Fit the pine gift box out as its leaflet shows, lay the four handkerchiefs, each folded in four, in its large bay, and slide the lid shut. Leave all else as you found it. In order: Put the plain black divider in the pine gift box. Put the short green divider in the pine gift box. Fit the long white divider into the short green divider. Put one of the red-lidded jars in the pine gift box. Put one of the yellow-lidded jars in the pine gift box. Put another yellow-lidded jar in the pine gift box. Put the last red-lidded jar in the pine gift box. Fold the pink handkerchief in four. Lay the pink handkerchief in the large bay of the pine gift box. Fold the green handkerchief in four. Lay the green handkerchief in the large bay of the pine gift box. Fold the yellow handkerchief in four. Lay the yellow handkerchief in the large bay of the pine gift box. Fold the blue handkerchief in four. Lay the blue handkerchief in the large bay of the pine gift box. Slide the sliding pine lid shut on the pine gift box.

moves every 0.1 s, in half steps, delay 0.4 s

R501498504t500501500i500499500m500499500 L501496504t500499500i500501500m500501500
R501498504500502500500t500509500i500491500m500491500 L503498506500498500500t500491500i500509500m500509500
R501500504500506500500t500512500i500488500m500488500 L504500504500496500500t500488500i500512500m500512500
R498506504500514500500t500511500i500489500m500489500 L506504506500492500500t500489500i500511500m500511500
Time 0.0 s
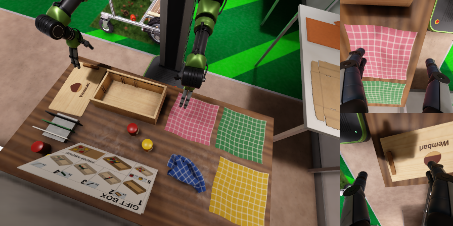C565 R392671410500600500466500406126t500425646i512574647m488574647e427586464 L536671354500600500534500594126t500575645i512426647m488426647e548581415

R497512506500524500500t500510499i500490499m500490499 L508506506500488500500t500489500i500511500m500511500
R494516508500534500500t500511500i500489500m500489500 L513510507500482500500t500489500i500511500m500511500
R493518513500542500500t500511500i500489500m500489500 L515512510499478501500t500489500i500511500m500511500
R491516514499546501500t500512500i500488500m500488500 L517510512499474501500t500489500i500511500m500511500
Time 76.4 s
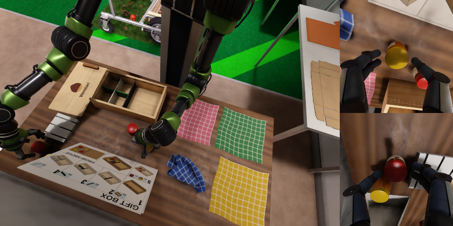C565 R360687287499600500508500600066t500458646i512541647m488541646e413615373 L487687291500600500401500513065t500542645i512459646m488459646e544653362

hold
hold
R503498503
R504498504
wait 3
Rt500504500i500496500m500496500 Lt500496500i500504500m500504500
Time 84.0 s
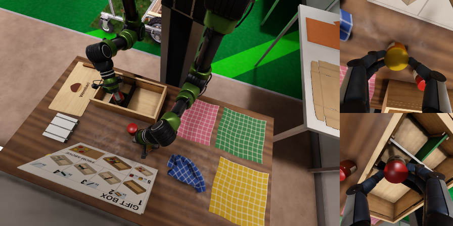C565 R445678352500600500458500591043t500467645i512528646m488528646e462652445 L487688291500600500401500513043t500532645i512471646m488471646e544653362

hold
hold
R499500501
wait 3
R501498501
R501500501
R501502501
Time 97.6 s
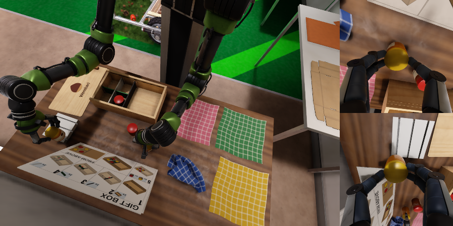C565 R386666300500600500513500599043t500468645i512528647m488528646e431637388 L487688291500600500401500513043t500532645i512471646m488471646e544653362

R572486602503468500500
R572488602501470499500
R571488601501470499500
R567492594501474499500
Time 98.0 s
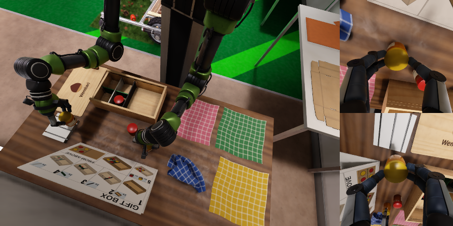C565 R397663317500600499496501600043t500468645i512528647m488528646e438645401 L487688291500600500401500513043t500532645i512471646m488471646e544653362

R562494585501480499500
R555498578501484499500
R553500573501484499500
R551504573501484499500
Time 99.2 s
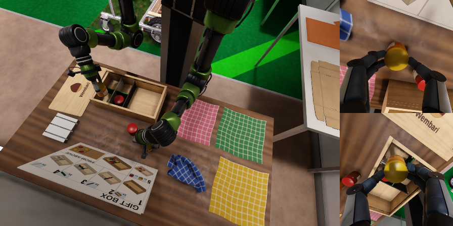C565 R425664356500600500462500593043t500468645i512528647m488528646e459653435 L487688291500600500401500513043t500532645i512471646m488471646e544653362

R501540501
R501530501
R501520501
hold
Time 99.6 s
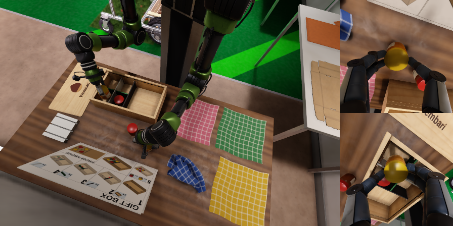C565 R426673357500600500462500592043t500468645i512528647m488528646e462653439 L487688291500600500401500513043t500532645i512471646m488471646e544653362

hold
hold
hold
hold
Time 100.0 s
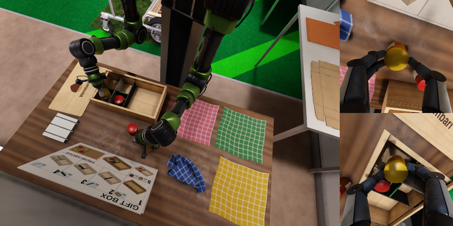C565 R426679357500600500462500592043t500468645i512528647m488528646e463653441 L487688291500600500401500513043t500532645i512471646m488471646e544653362

hold
R500500500
hold
hold
R500498500
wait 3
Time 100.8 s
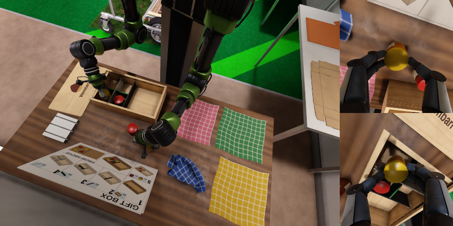C565 R426680357500600500462500592043t500468645i512528647m488528646e463653442 L487688291500600500401500513043t500532645i512471646m488471646e544653362

R501498501
R501500501
R501502501
R501504501
R501506501
R501508501
R501508501
R500508503
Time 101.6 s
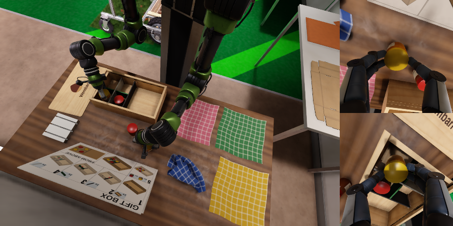C565 R426680357500600500462500592043t500468645i512528647m488528646e463653441 L487688291500600500401500513043t500532645i512471646m488471646e544653362

R500508503
R500508503
R501508501
R501508501
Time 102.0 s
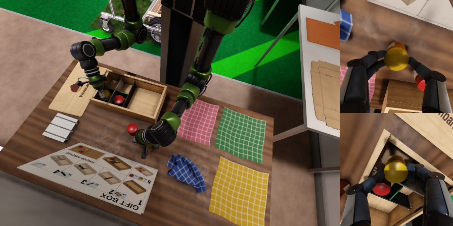C565 R426681356500600500462500592043t500468645i512528647m488528646e464653442 L487688291500600500401500513043t500532645i512471646m488471646e544653362

R501508501
R501508501
R501508501
R501508501
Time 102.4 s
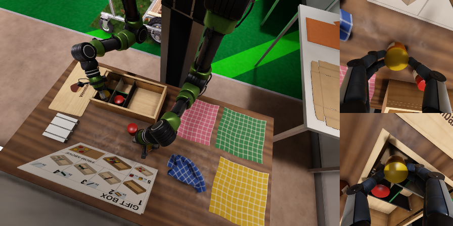C565 R426683357500600500462500592043t500468645i512528647m488528646e464653442 L487688291500600500401500513043t500532645i512471646m488471646e544653362

R501508501
R501508501
R500506503
R500498503
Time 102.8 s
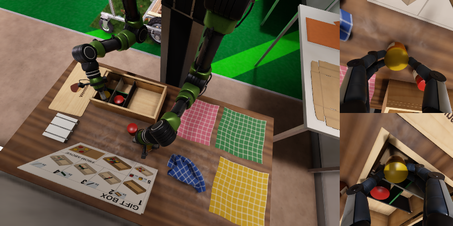C565 R426685357500600500462500592043t500468645i512528647m488528646e464653443 L487688291500600500401500513043t500532645i512471646m488471646e544653362

hold
hold
hold
hold
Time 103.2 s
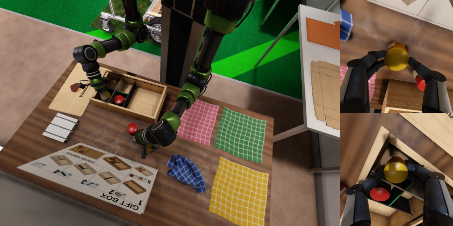C565 R426686356499600500462500592043t500467645i512528647m488528646e464652443 L487688291500600500401500513043t500532645i512471646m488471646e544653362

hold
Rt500511498i500490497m500490498
R501498501t500504499i500497499m500497499
Rt500499500i500501500m500501500
Rt500498500i500502500m500502500
Ri500503500m500502500
Rt500499500i500502500
Ri500502500
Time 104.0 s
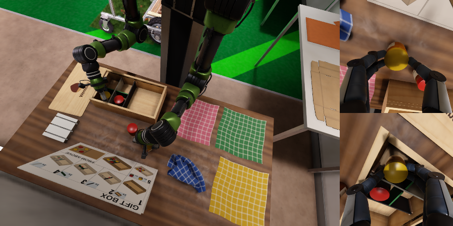C565 R426686357500600500462500593044t500467645i512528647m488528646e464653443 L487688291500600500401500513043t500532645i512471646m488471646e544653362

Ri500502500
hold
hold
R501496501i500503500 L501496501
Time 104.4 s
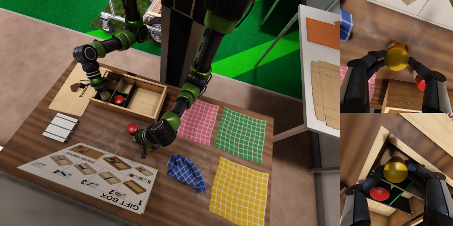C565 R426686356500600500462500592048t500465645i512529647m488530646e464652443 L487688291500600500401500513043t500532645i512471646m488471646e544653362

R501494501 L501492501
R501486501 L501484501
R500480503 L500474503
R500472503i500501500m500502500 L500466503
R500468503501500499500t500502500i500501500m500503500 L500458503
R500464503 L500450506
R497460503 L498440510
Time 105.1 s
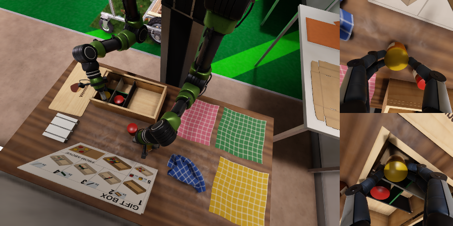C565 R426684356500600500462500592049t500464645i512532647m488530646e464653443 L487687291500600500401500513043t500532645i512471646m488471646e544653362

R494458503 L497430517
R490458504 L494424522
R483462508 L491426534500504500500
R471466511 L483434546500510500500
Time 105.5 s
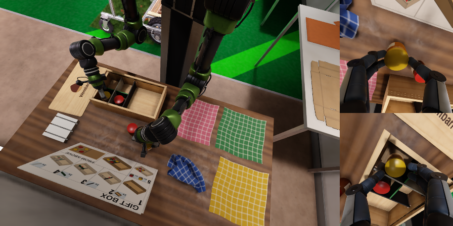C565 R426679357500600500462500592050t500466645i512532647m488532646e463653441 L487680291500600500401500513043t500532645i512471646m488471646e543653361

R456474517499498499500 L471452569500520500500
R441484523 L460470591501530499500
R430492525500496500500 L452484606501536499500
R426498526 L449492612501538499500
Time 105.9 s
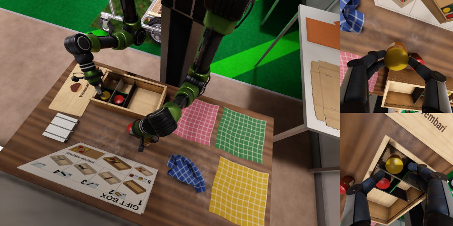C565 R424673357500600500462500592049t500466645i512533647m488533646e461653438 L486668295500600500401500515043t500532645i512471646m488471646e542652359

R424500525 L448492610501538501500
R424500525500498500500 L449494609501538501500
R424498525500498500500 L451492611501538501500
R424498525500496500500 L451494611501538501500
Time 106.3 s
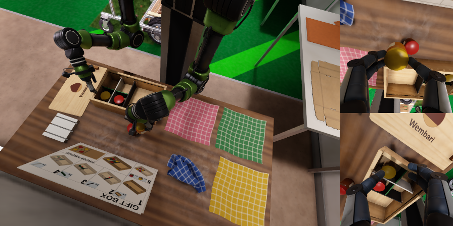C565 R414670361501600500461500592049t500466645i512533647m488533646e459653434 L479663309501600500405501530043t500532645i512471646m488471646e541652361

R423498526 L449494612501540501500
R426500526 L448494610501540501500
R426500526501498501500 L449492609501538501500
R426500526 L451494608501538501500
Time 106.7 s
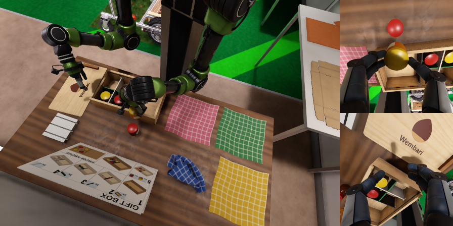C565 R401670365501600500459501591049t500466645i512533647m488533646e454653430 L470663327501600499414501550043t500532645i512471646m488471646e542653364

R426498526 L455496601501536501500
R427498525 L461496592501534501500t500486498i500513497m500513497
R429500527 L464496584501532501500
R429500527 L467498581501530501500
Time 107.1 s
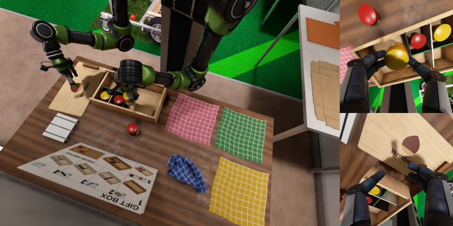C565 R388670369501600500458501591049t500466645i512533647m488533646e447652426 L462662346500600499427501568043t500532645i512471646m488471646e540653366

R430500528 L468500580501530499500
R433500525 L470502576500528500500
R446500521 L477516560500524500500
R460498516 L485530542501516501500
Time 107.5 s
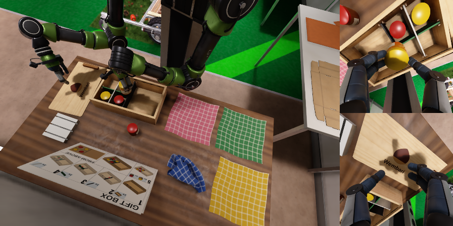C565 R376671373501600500458500591049t500466645i512533647m488533646e439651424 L455661361500600499442501581043t500532646i512472646m488472646e536652366

R476498509 L494542522
R484498507 L500548508
R490498504 L503548503
R491496505 L504548502
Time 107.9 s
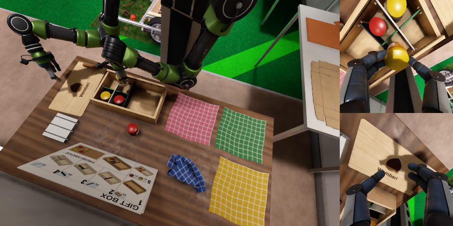C565 R365671377501600500458500591049t500466645i512533647m488533646e432649422 L450663372501600499455501589043t500532646i512472646m488472646e531651367

R493498504500498500500 L503544500
R493498504 L503540500
L503530500
R499498501 L503520500
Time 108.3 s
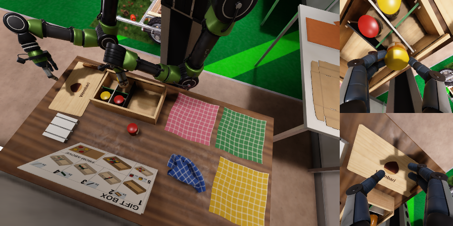C565 R362671378501600500458500591049t500466645i512533647m488533646e429648422 L449671374500600500457500590043t500532646i512472646m488472646e533652368

hold
hold
hold
hold
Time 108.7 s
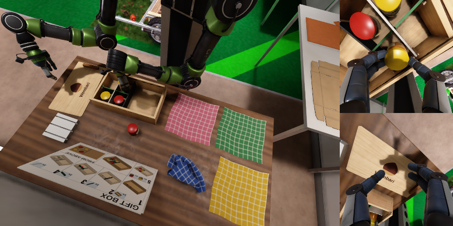C565 R360671379501600500457500590049t500466645i512533647m488533646e427647422 L449678374500600500457500590043t500532646i512472646m488472646e536652368

hold
hold
L503498500
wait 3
L504500499
L504504499t500485496i500512497m500512497
L506508500
L504510502
L503510500
L503510500
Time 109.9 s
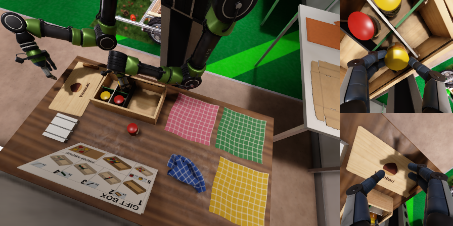C565 R360671379501600500457500590049t500466645i512533647m488533646e427647422 L449679374500600500457500590043t500532646i512472646m488472646e537653369

L503510500
L503508500
L503508500
L503508500
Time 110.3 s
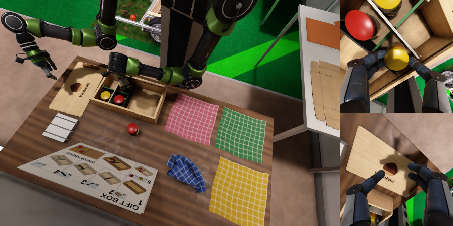C565 R360671379501600500457500590049t500466645i512533647m488533646e427647422 L449681374500600500457500590043t500532645i512472646m488472646e538653369

L503508500
L503508500
L503508500
L503508500
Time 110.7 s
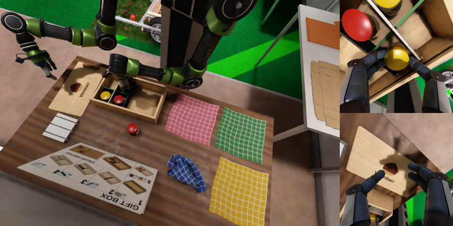C565 R360671379501600500457500590049t500466645i512533647m488533646e427647422 L449683374500600500457500590043t500532645i512472646m488472646e538653369

L503508500
L504508502
L504508502
L501508501
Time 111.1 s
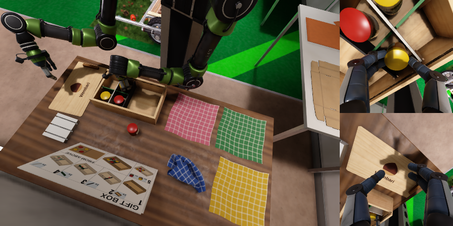C565 R360671379501600500457500590049t500466645i512533647m488533646e427647422 L449684374500600500457500590043t500532645i512472646m488472646e539653369

L501508501
L503498500
hold
hold
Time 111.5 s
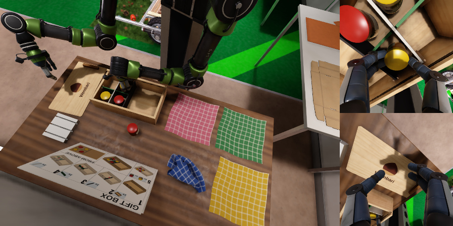C565 R360671379501600500457500590049t500466645i512533647m488533646e427647422 L450686374500600500457500590043t500532645i512472646m488472646e540653369

hold
hold
hold
L501498501t500486497i500512497m500511497
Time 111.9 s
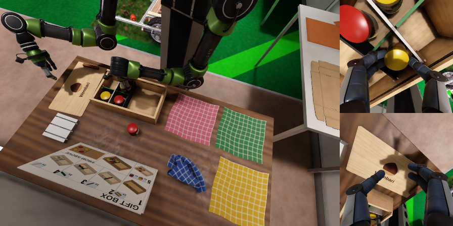C565 R360671379501600500457500590049t500466645i512533647m488533646e427647422 L450686374500600500457500590043t500532645i512472646m488472646e540653369

L501500501t500493499i500506499m500506499
Lt500501500i500499500m500499500
Lt500502500i500498500m500499500
Lt500503500i500498500m500498500
hold
Lt500501500
Lt500499500
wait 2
L503494500
L503490500
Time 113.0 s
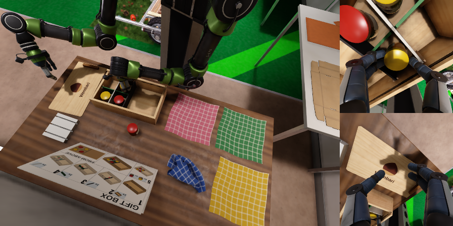C565 R360671379501600500457500590049t500466645i512533647m488533646e427647422 L449686374500600500457500590048t500534645i512469646m488469646e540653369

L503482500
L503476500t500503500i500495500m500495500
L503466500t500508500i500490500m500491500
L503456497m500491500
L504442490
L509436478500498500500
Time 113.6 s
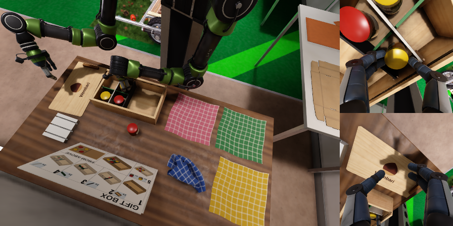C565 R360671379501600500457500590049t500466645i512533647m488533646e427647422 L449684374500600500457500590048t500534645i512469646m488469646e539653369

L518448447500490500500
L528468413500480500500
L535488389500474500500
L538496378500472500500
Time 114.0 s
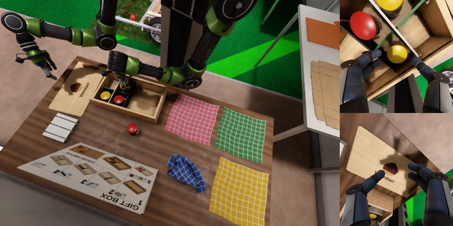C565 R360671379501600500457500590049t500466645i512533647m488533646e427647422 L450677373500600500457500590065t500542645i512460646m488460646e538653369

L538500375500472500500
L538500375499472499500
L538502375499472499500
L537502376499472499500
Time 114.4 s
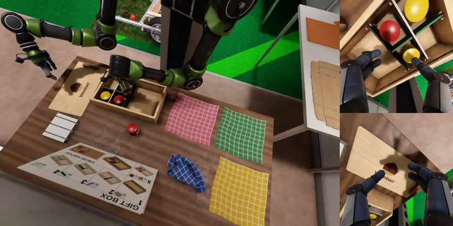C565 R360671379501600500457500590049t500466645i512533647m488533646e427647422 L454672359500600501448499585065t500542645i512459646m488459646e537653367

L538504375497472500500
L536508378497472500500
L531518393497478500500
L523530414
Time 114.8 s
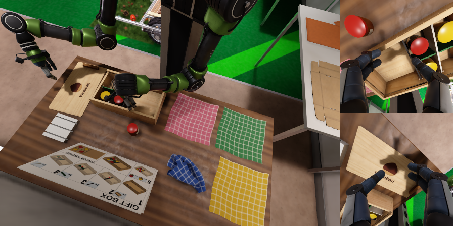C565 R360671379501600500457500590049t500466645i512533647m488533646e427647422 L459672338500600501435499576065t500542645i512459646m488459646e539653365

L519540435499494499500
L512548452
L509548469
L505544485
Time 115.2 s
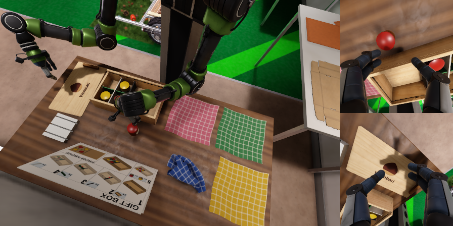C565 R360671379501600500457500590049t500466645i512533647m488533646e427647422 L465674319500600501424499565065t500542645i512459646m488459646e538652361

L503538494499500501500
L503532500
L504524502
L504516502
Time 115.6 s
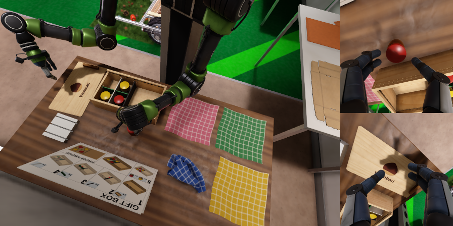C565 R360671379501600500457500590049t500466645i512533647m488533646e427647422 L466682311500600501423500564065t500542645i512459646m488459646e537652358

L503510500
hold
hold
L501498501
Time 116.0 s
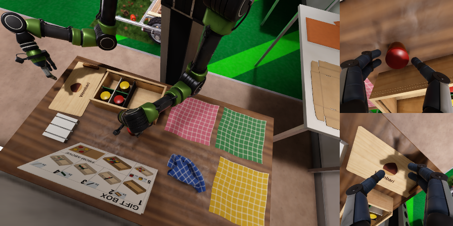C565 R360671379501600500457500590049t500466645i512533647m488533646e427647422 L467687311500600500423500564065t500542645i512459646m488459646e538652359

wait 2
Lt500498500i500502500m500502500
L500500503t500493500i500505500m500505500
Lt500495500
Lt500495500i500505500m500505500
Lt500495500i500505500m500505500
L503498500t500495500i500505500m500505500
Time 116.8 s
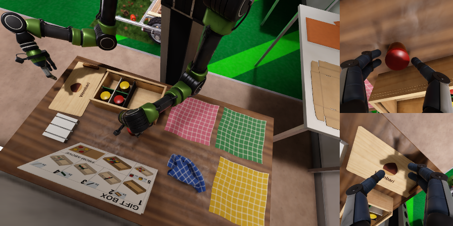C565 R360671379501600500457500590049t500466645i512533647m488533646e427647422 L467688311500600500423500564065t500542645i512459646m488460646e539652360

Lt500495500i500505500m500505500
Lt500501500i500505500m500505500
Lt500501500i500505500m500505500
Li500501500m500499500
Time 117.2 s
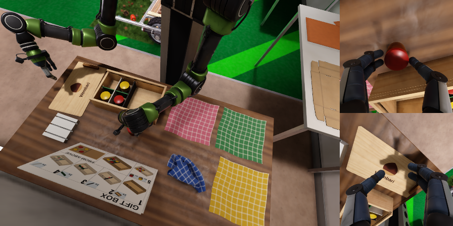C565 R360671379501600500457500590049t500466645i512533647m488533646e427647422 L466688311500600500423500564053t500535645i512465646m488465646e539652360

Lt500492498i500502499m500503499
Lt500486497i500506498m500507498
Lt500482496i500510498m500512498
Lt500485497i500511498
Li500512497m500513497
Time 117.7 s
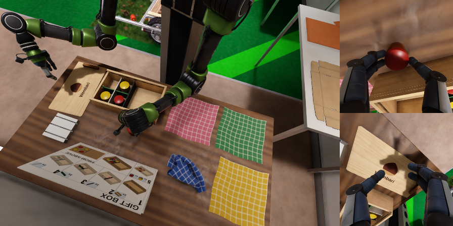C565 R360671379501600500457500590049t500466645i512533647m488533646e427647422 L466688311500600500423500564047t500534646i512471647m488470647e539652360

hold
hold
L501494501
L501486501
L501474501
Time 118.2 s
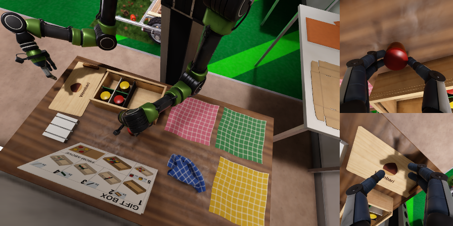C565 R360671379501600500457500590049t500466645i512533647m488533646e427647422 L466688311500600500423500564043t500530645i512470646m488470647e539652360

L503462500
L503450500
L501440501
L501434504
